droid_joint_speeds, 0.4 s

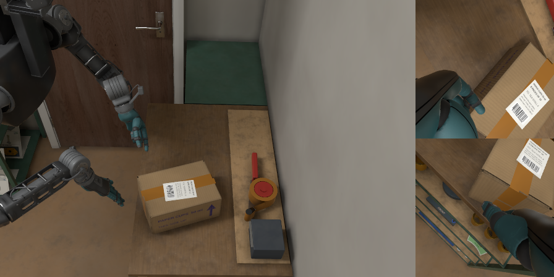R joints 27 71 -51 138 54 -78 38, 322 -235 151, -37 -16 -91, 84 36 -41, 26, tips 56 103 74, 26 138 104, 4 151 105, -18 145 97. L joints 26 11 -45 124 21 -100 164, 456 -55 263, 45 -79 -41, -11 -50 86, 41, tips 15 -8 124, 15 -86 125, 6 -43 74, -10 -40 66. Torso joints 478. Base. Camera 824 -933 1398, -10 65 -76, 98 21 5

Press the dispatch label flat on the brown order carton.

done
